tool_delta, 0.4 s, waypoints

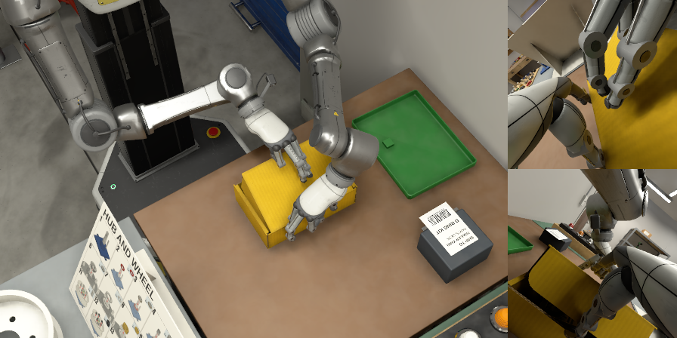R 6 1524 970, 25 90 -36, 54 -44 -72, 101, tips 9 -8 134, 26 108 136, 7 110 136, -11 45 65. L 48 1583 859, 0 100 0, 80 0 60, 101, tips 9 9 133, 24 -105 137, 7 -113 135, -11 -44 71. Base. Camera 1646, -4 85 53, 100 5 0

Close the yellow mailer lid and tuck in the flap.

R497514509500501500492t501506501i500502500m500500499r500498508 L501500501500500500497t500497501i503501501m500500500r500500499 B500500500
